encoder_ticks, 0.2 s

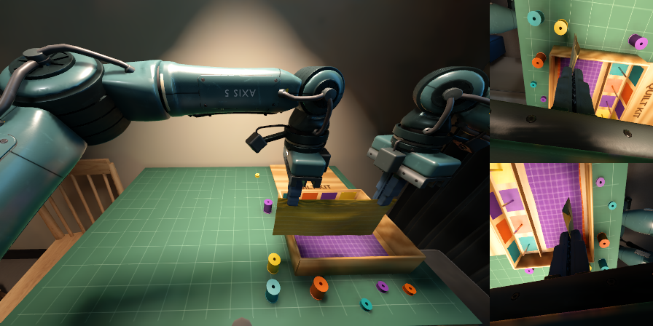R joints 107 67 -82 116 -73 108 136, 371 -295 1019, 0 0 -100, -99 -11 0, 2. L joints 117 -3 -94 81 -62 89 167, 374 -105 1019, -1 0 -100, 99 -11 -1, 2. Torso joints 309. Base. Head -1 31. Camera 119 -1 1260, 86 -1 -52, -2 -100 0
3266,2811,1118,3365,1219,3279,3590,2,3382,2010,980,2975,1346,3061,3949,2,309,0,0,2048,2038,2401

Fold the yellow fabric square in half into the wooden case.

3267,2810,1118,3365,1219,3280,3591,0,3382,2012,980,2977,1346,3060,3949,0,309,-6,-26,2047,2038,2401
